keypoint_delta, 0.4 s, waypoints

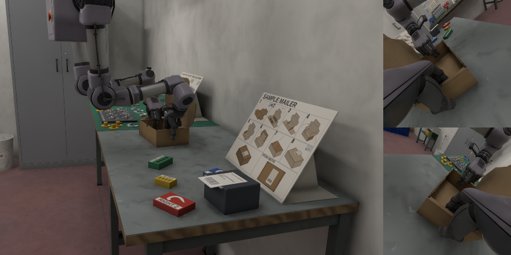R -81 372 1438, 2 100 3, -45 -1 89, 32, tips 15 23 124, 23 70 125, 5 70 125, -11 39 65, -27 37 59. L -183 371 1653, 5 100 -1, -45 4 89, 31, tips 15 -24 124, 23 -70 126, 5 -70 125, -11 -39 66, -27 -37 59. Base. Camera 420, 1 23 97, 100 -3 0

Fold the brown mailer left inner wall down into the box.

R507498488492506501476491537t500490500i501510500m500510500r500500507l500500500 L497499507492506497509492460t500510500i501489500m500489500r500496510l500499500 B500500500
